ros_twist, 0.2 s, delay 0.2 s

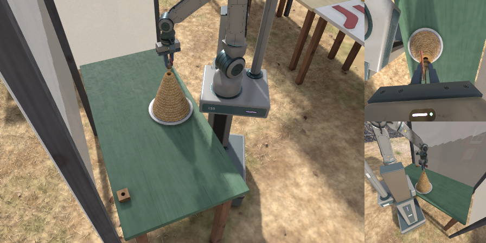R 43 -301 330, 1 0 -100, 49 -87 0, 17. Base. Camera 1192 -80 1207, -66 -9 -75, -13 99 0

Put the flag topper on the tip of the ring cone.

twist: {linear: {x: -0.001, y: -0.004, z: -0.053}, angular: {x: 0.00, y: 0.00, z: -0.04}}
gripper: {position: 0.014}
cmd_vel: {linear: {x: 0.000, y: 0.000}, angular: {z: 0.00}}
